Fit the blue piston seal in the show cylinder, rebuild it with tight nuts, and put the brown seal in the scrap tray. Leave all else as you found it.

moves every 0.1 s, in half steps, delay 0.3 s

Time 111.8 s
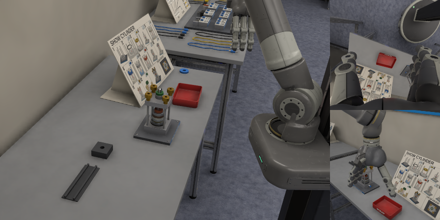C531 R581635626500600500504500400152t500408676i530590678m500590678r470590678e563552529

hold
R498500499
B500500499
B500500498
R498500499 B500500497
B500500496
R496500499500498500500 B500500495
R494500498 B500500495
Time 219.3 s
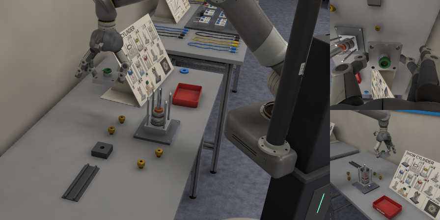C531 R447660564499600501404499527077t500447676i530599675m500547678r470599675e536564521

R468600508e460558505
R486576504
R495550502
R499522502
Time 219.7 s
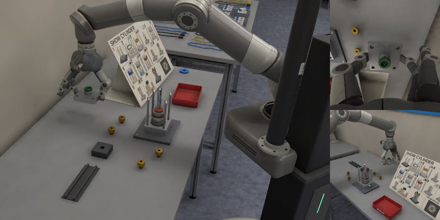C531 R436681566499600500404499527077t500447676i530599675m500547678r470599675e522582525

hold
R502496501
hold
hold
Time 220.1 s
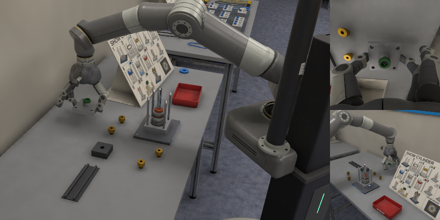C531 R435688567498600501404498527077t500447676i530599675m500547678r470599675e520585525

hold
R500524500
R500550500
R502554501
R500542500t500520498m500469494
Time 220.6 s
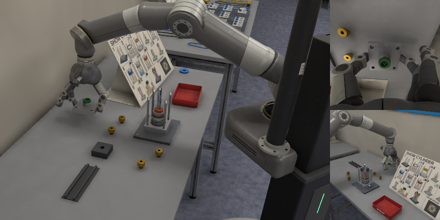C531 R435688567497600501404497527077t500447676i530599675m500547678r470599675e520586525

R501522498t500507500m500489499
Rt500499500m500501500
Rt500498500m500502500
Rt500497500m500503500
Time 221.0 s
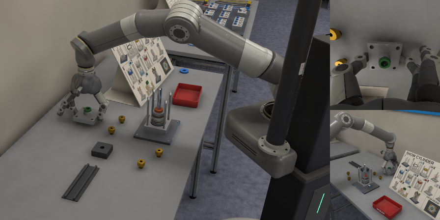C531 R435699567498600501404498527078t500446676i530599675m500548678r470599675e518590526

Rt500496500m500503500
Rt500490500i500512492m500511500r500512492
Rt500493500i500514491m500509500r500519488
Rt500496500i500515490r500519487
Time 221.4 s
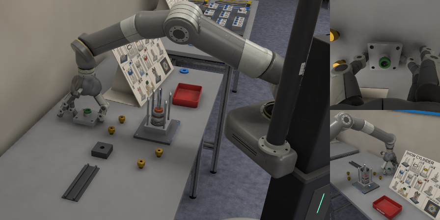C531 R435699567498600501404497527085t500443676i530599675m500551678r470599675e518590526

Ri500515489r500513490
Ri500512491
Ri500508493r500505496
Rr500503497
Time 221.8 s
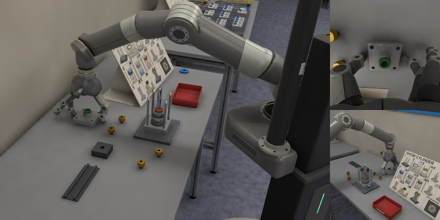C531 R435699567498600501404497527099t500437676i530616664m500560678r470618663e518590526

Ri500502498r500505496
Rr500505496
R500498500r500505496
R500484500r500504496
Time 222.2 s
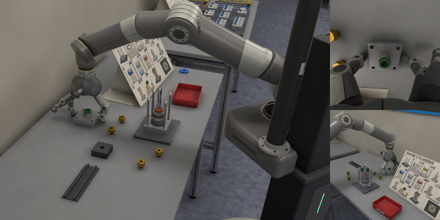C531 R436699567498600501404497527099t500438676i530624657m500560678r470619662e518590526

R500464500
R502444501r500502498
R502428501t500504500m500496500
R507408498t500505500m500495500
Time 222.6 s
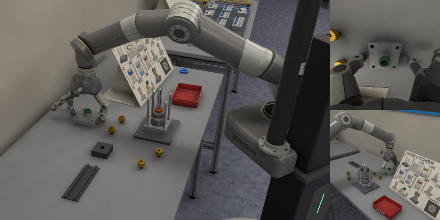C531 R435696567498600501404497527099t500438676i530625657m500560678r470621660e519588525

R516390497t500509500m500492500e530450487
R534386493t500510500m500489500
R552392491m500495500
R574404488t500507500m500495500
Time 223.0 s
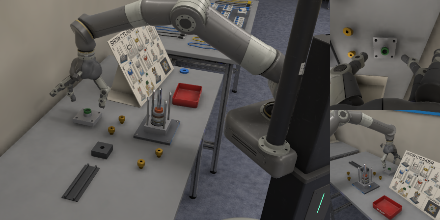C531 R437676566497600501404497527090t500442676i530625657m500555678r470622660e524578524

R590420485t500504500m500496500
R605438479t500501500i500499501r500502498
R613454480t500506500i500495504m500488499r500500499
R617470480t500504500i500499501m500495500r500502498
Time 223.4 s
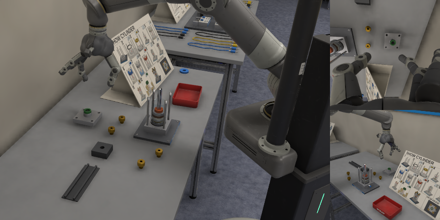C531 R452655564496600501404496527074t500450676i530625657m500548678r470622659e540560520

R620480478t500501500i500501499m500502500r500505496
R622490477r500505496
R622502477r500505496
R611526480499500497500
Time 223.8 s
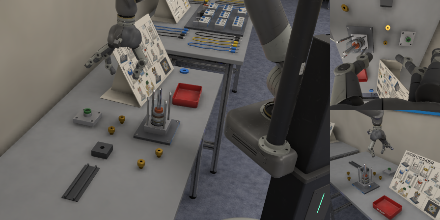C531 R477647559496600501404496527065t500454676i530623658m500541678r470620661e564545517

R593552482
R555578489
R518590496e456512487
R500586500
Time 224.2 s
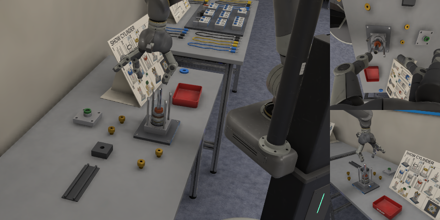C531 R501652555496600501404496527070t500453676i530624657m500546678r470625657e584538519

R498570499
R502550501
R502534501t500504500m500496500
R500516500t500505500m500495500
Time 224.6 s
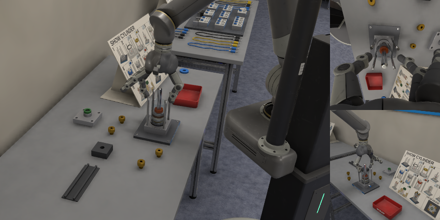C531 R503671554498600501404498527070t500453676i530624657m500546678r470625657e574541517

Rt500505500m500495500
Rt500505500m500495500
Rt500505500m500495500
Rt500505500m500495500
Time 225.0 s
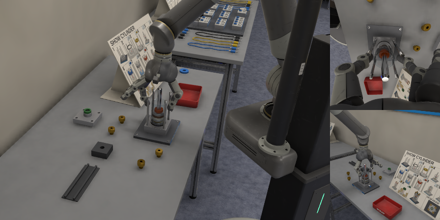C531 R504675554497600501404497527062t500456676i530624657m500542678r470625657e571542517

Rt500505500m500495500
Rt500501500m500495500
Rt500505499i500498502m500492498r500498502
Rt500511498i500494505m500484496r500493506
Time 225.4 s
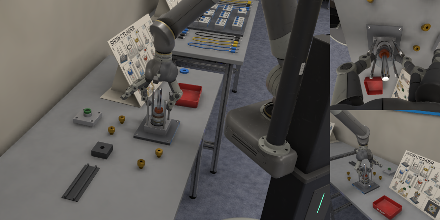C531 R504675554497600501404497527053t500460676i530624657m500537678r470625657e571542517

Rt500516496i500493506m500478493
Ri500492506m500479494r500493506
Rt500516496i500492506m500477494r500492506
Ri500492506r500492506
Ri500492505r500492506
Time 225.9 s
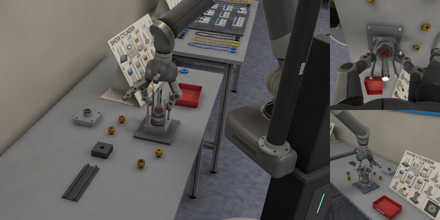C531 R504675554497600501404497527050t500462676i530618663m500535678r470619662e571542517

R500496500i500492505r500492505
R500478500i500492505
R500454500i500492505r500497502
R500436500i500492504r500495502
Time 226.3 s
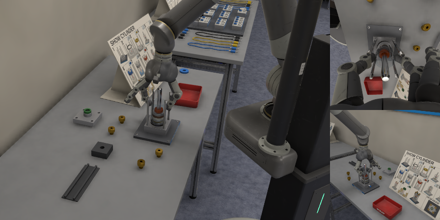C531 R504675554497600501404497527050t500462676i530608669m500535678r470609669e571542517

R500424500
R502412501i500495502r500497502
R500400500i500496502r500495502
R500388500
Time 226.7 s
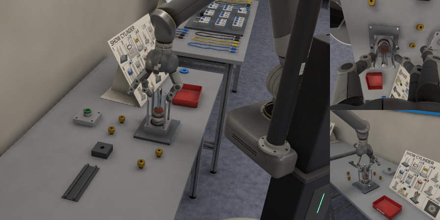C531 R504662554497600501404497527050t500462676i530598675m500535678r470602673e581539518

R496388492r500498501
R479422457501504498500r500497501
R460464420501510498500
R448510399501512498500
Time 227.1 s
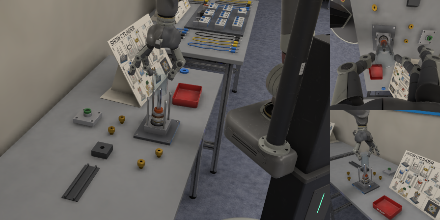C531 R503638554496600501404496527050t500462676i530595676m500535678r470597675e594536521

R450542402499514497500
R459570418498514499500
R468592434499516502500e443514463
R477608450499516502500
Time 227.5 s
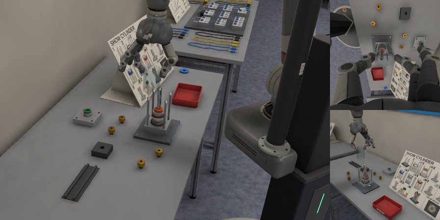C531 R494638534498600502407497536050t500462676i530594676m500535678r470595676e588537517

R485612465499514502500
R491606482499512502500
R496592492499508504500
R499568497499506504500
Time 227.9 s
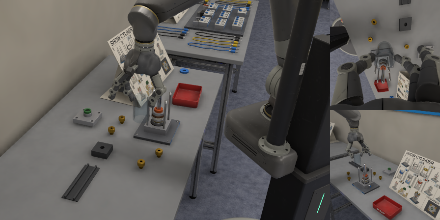C531 R488661523499600502411498546050t500462676i530594677m500535678r470595676e573541509

R502546501
R502524501499502502500
hold
hold
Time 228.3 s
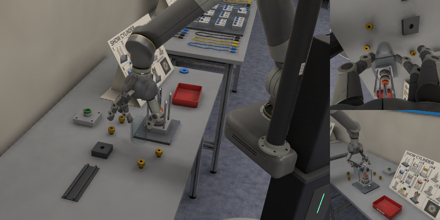C531 R487677521498600502414497550050t500462676i530594677m500535678r470595676e565545506

hold
R499518502
R499536502
R500538500
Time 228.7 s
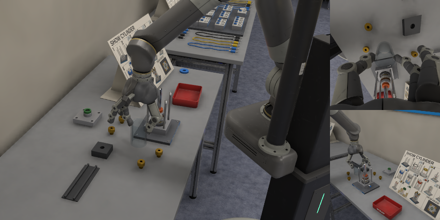C531 R487678521497600502414497551050t500462676i530594677m500535678r470595676e564545506

R500530500t500512497m500483496
R502516501t500504499m500494499
Rt500499500m500501500
Rt500498500m500502500
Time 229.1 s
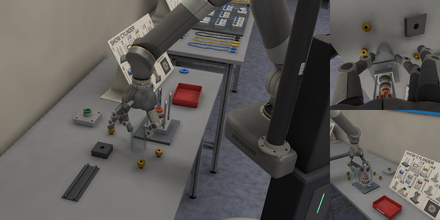C531 R487685521498600502414497551050t500462676i530594677m500535678r470595676e559548505

Rt500497500m500503500
Rt500496500m500503500
Rt500491500i500515492m500508500r500514493
Rt500493500i500520489m500507500r500520489
Ri500523485m500505500r500522486
